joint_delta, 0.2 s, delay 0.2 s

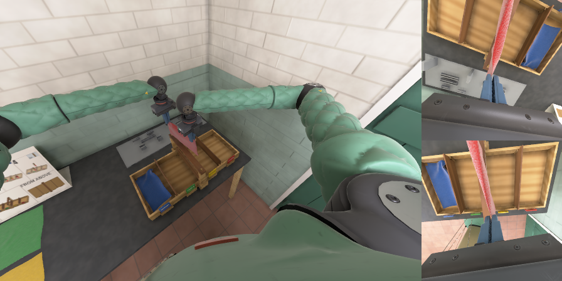R joints 75 43 -85 123 77 -91 52, 621 -106 336, 0 1 -100, 45 -89 0, 3. L joints 85 25 -94 93 -96 84 95, 806 -11 334, 0 0 -100, -45 89 0, 3. Torso joints 927. Base. Head -20 48. Camera 144 -31 863, 62 -23 -75, -34 -94 0

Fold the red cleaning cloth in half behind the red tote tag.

R501496499498500498502502 L499503500500500499498502 B505496426
